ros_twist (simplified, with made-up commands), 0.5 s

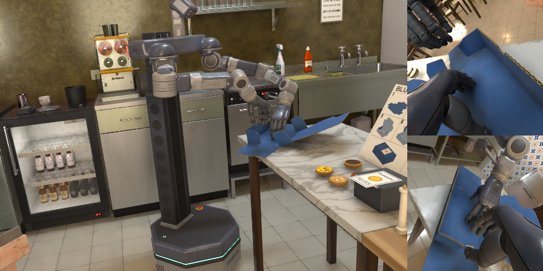R 488 -116 928, 3 0 -100, 26 96 1, 31, tips 15 24 124, 21 70 125, 4 69 126, -12 71 121, -28 72 110. L 524 26 836, 1 -1 -100, 3 100 -1, 88, tips 14 5 124, 21 -96 126, 4 -99 124, -12 -99 122, -28 -98 106. Base. Camera 1130 -1536 1335, -53 80 -28, 85 53 -8

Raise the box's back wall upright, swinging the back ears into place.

right_twist: {linear: {x: 0.095, y: -0.068, z: -0.028}, angular: {x: 0.42, y: 0.00, z: 0.39}}
right_gripper: {position: 0.031}
right_thumb: {thumb_x: 0.000, thumb_y: 0.000, thumb_z: 0.000}
right_index: {index_x: 0.000, index_y: 0.000, index_z: 0.000}
right_middle: {middle_x: 0.000, middle_y: 0.000, middle_z: 0.000}
right_ring: {ring_x: 0.000, ring_y: 0.000, ring_z: 0.000}
right_little: {little_x: 0.000, little_y: 0.000, little_z: 0.000}
left_twist: {linear: {x: 0.000, y: 0.000, z: 0.000}, angular: {x: 0.00, y: 0.00, z: 0.00}}
left_gripper: {position: 0.086}
left_thumb: {thumb_x: 0.000, thumb_y: 0.000, thumb_z: 0.000}
left_index: {index_x: 0.000, index_y: 0.000, index_z: 0.000}
left_middle: {middle_x: 0.000, middle_y: 0.000, middle_z: 0.000}
left_ring: {ring_x: 0.000, ring_y: 0.000, ring_z: 0.000}
left_little: {little_x: 0.000, little_y: 0.000, little_z: 0.000}
cmd_vel: {linear: {x: 0.000, y: 0.000}, angular: {z: 0.000}}
